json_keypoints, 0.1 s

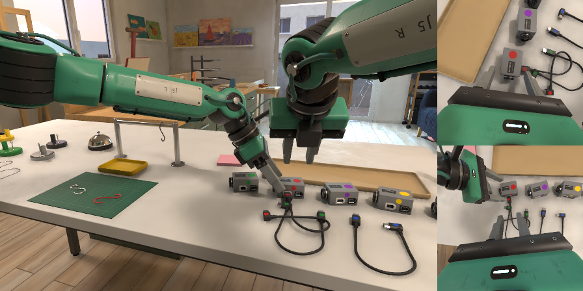R 704 -158 137, 50 20 -84, 39 -92 1, 29. L 805 -90 37, 23 -52 -82, -92 -39 -1, 65. Camera 212 -276 313, 83 48 -30, 49 -87 -2
{"right": {"points": [644.6, -182.4, 238.7, 695.0, -135.8, 137.2, 713.9, -180.9, 137.7]}, "left": {"points": [776.9, -27.3, 135.2, 765.1, -106.7, 36.3, 843.9, -73.7, 37.3]}}

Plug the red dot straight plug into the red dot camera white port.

{"left": {"points": [773.7, -19.7, 154.4, 761.9, -99.1, 55.5, 840.8, -66.1, 56.5]}}
